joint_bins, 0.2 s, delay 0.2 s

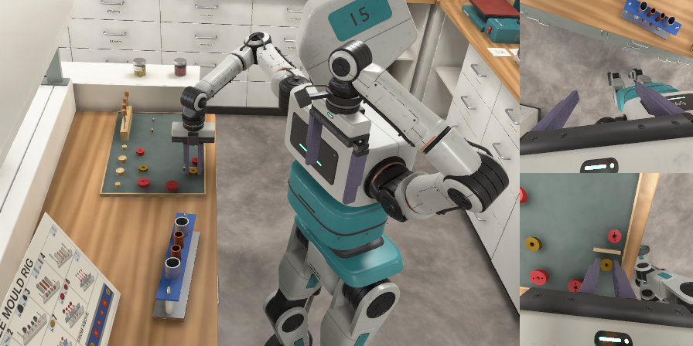R joints 86 103 -101 128 -99 77 -40, 273 -437 31, 0 0 -100, -91 41 0, 27. L joints 161 46 -104 104 -32 114 -116, 252 215 455, 0 0 -100, 0 -100 0, 128. Torso joints 395. Base. Camera 870 970 1169, -41 -69 -60, -88 47 7

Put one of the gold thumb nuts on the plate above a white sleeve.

132 105 141 134 137 141 104 0 128 128 128 128 128 128 128 255 128 128 128 128
